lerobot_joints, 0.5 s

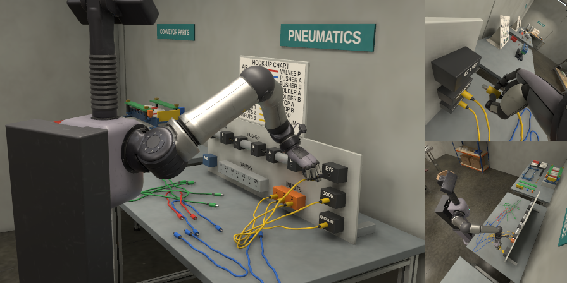R joints 137 34 15 91 98 78 -21, 514 -382 1045, 29 -18 -94, -52 -86 0, 2, tips 15 28 90, 16 49 92, 5 37 53, -8 36 48. Torso joints 825. Base. Camera -835 -832 1488, 84 50 -23, 51 -86 1
{"j1.pos": 137.2, "j2.pos": 33.9, "j3.pos": 15.1, "j4.pos": 90.6, "j5.pos": 97.7, "j6.pos": 78.0, "j7.pos": -20.7, "grip.pos": 3, "thumb_x.pos": 14.9, "thumb_y.pos": 28.1, "thumb_z.pos": 90.4, "index_x.pos": 15.5, "index_y.pos": 48.9, "index_z.pos": 91.8, "middle_x.pos": 5.3, "middle_y.pos": 37.4, "middle_z.pos": 53.1, "ring_x.pos": -8.5, "ring_y.pos": 35.7, "ring_z.pos": 47.6, "t1.pos": 825.0, "forward.pos": 0.0, "left.pos": 0.0, "turn_left.pos": 0.0}

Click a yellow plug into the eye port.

{"j1.pos": 136.3, "j2.pos": 33.7, "j3.pos": 15.3, "j4.pos": 88.7, "j5.pos": 97.5, "j6.pos": 77.5, "j7.pos": -21.3, "grip.pos": 0, "thumb_x.pos": 17.7, "thumb_y.pos": 49.8, "thumb_z.pos": 75.0, "index_x.pos": 20.5, "index_y.pos": 27.2, "index_z.pos": 74.7, "middle_x.pos": 5.2, "middle_y.pos": 36.9, "middle_z.pos": 53.7, "ring_x.pos": -8.4, "ring_y.pos": 34.9, "ring_z.pos": 48.3, "t1.pos": 825.0, "forward.pos": 0.0, "left.pos": 0.0, "turn_left.pos": 0.0}
